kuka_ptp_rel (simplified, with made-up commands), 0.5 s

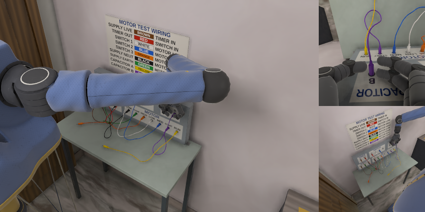R joints 98 65 -114 109 -69 -8 58, 689 -485 221, 10 -2 -99, 27 96 1, 19, tips 0 -22 159, 15 20 160, -15 20 160. Torso joints 904. Camera -417 -861 1178, 73 30 -61, 40 -91 3

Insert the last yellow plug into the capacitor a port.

PTP_REL {A1 1.84, A2 3.02, A3 -0.37, A4 12.37, A5 -1.72, A6 -2.50, A7 -3.92}
GRIP(22.3)
SET_thumb({thumb_x 0.0, thumb_y -1.6, thumb_z -0.3})
SET_index({index_x 0.0, index_y 1.3, index_z 0.1})
SET_torso({t1 1.9})
